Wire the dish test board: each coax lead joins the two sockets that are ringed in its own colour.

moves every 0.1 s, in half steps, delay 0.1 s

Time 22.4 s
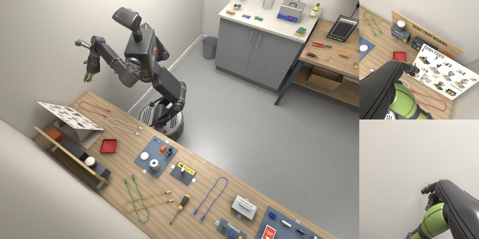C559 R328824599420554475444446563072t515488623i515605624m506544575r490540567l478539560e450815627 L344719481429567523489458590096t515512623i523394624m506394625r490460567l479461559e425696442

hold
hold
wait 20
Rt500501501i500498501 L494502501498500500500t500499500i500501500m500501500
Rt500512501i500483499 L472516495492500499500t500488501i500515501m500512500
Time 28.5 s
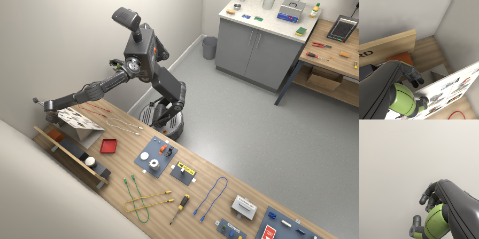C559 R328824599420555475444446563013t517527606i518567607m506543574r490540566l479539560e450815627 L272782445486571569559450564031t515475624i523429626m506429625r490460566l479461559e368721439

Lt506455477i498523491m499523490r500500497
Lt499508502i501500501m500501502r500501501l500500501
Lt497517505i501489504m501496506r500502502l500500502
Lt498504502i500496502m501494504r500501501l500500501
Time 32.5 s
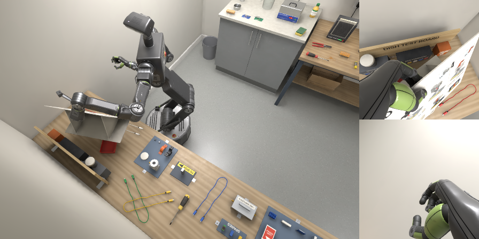C559 R347794573406520472469417547013t517527606i518567607m506543574r490540566l479539560e460815620 L343740417477571566550450571000t520457621i524443624m506447622r490456557l478458551e429734410

B444529532
B440531535
Lt500456465 B439531536
B436533537
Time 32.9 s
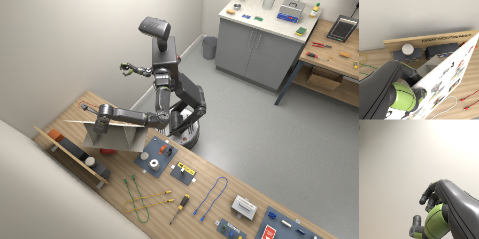C559 R370794550409520463464417543013t517527606i518567607m506543574r490540566l479539560e477815608 L382740394471571564543450575000t520457621i524443624m506447622r490456557l478458551e466734397

B435533537
B436533537
B437533537
B439532535
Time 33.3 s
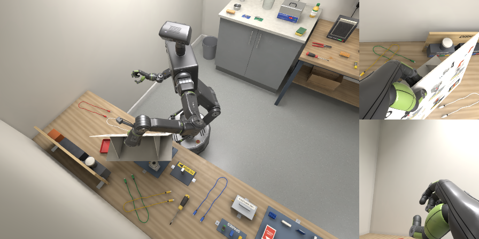C559 R398794527414520453460417539013t517527606i518567607m506543574r490540566l479539560e497815597 L427740374464571560534450580000t519457621i524443624m506447622r490456557l478458551e510734386

B440531535
B442530533
B447528531
B451526529
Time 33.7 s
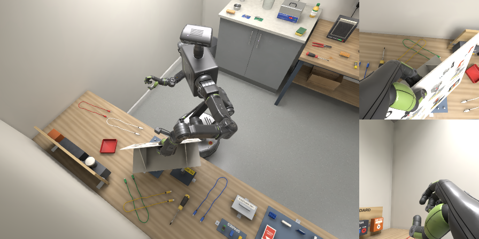C559 R425794509419520445456417535013t517527606i518567607m506543574r490540566l479539560e517815589 L470740360458571556526450583000t519457621i524443624m506447622r490456557l478458551e552734380

B455523526
B460521523
Lt499456465i495522488 B466518520
B472515517
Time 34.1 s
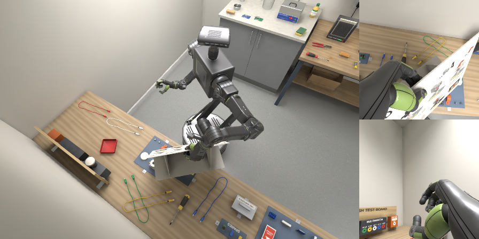C559 R447793498424519438454417531013t517527606i518567607m506543574r490540566l479539560e533815584 L503740353453571553520450585000t519457621i524443624m506447622r490456557l478458551e585734379

B478512513
B485508509
B491505505
hold
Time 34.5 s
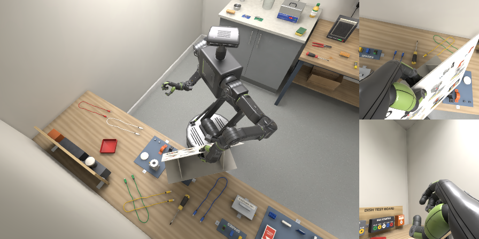C559 R457793493426519436453417529013t517527606i518567607m506543574r490540566l479539560e541815582 L519740350452571551517450585000t519457621i524443624m506447622r490456557l478458551e602733379

B501504501
B502509504
B502515507
B501520510
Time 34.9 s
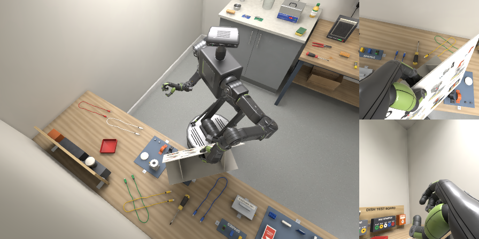C559 R457794490427520435452417529013t517527606i518567607m506543574r490540566l479539560e542815580 L520739348452572550516451585000t519457621i524443624m506447622r490456557l478458551e604734378

B501525512
B502530515
B503535517
R498500502 B503539519
